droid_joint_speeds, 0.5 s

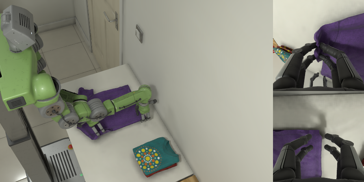R joints -5 20 36 34 145 108 -120, 603 -152 40, 1 0 -100, 0 -100 0, 34, tips 18 -25 147, 18 25 146, -18 25 147, -18 -25 146. L joints -59 -4 0 115 148 99 122, 313 -165 67, 28 -39 -88, 0 91 -40, 0, tips 19 7 147, 18 -9 148, -18 -7 148, -18 7 147. Torso joints 747. Base. Camera 62 -1042 1658, 29 53 -79, 90 -43 5

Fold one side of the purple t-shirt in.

[0.00, 0.08, -0.15, -0.05, 0.08, -0.16, 0.08, 0.73, 0.000, 0.000, 0.000, 0.000, 0.000, 0.000, 0.000, 0.000, 0.000, 0.000, 0.000, 0.000, 0.00, 0.00, 0.00, 0.00, 0.00, 0.00, 0.00, 1.00, 0.000, 0.000, 0.000, 0.000, 0.000, 0.000, 0.000, 0.000, 0.000, 0.000, 0.000, 0.000, 0.000, 0.000, 0.000, 0.000]
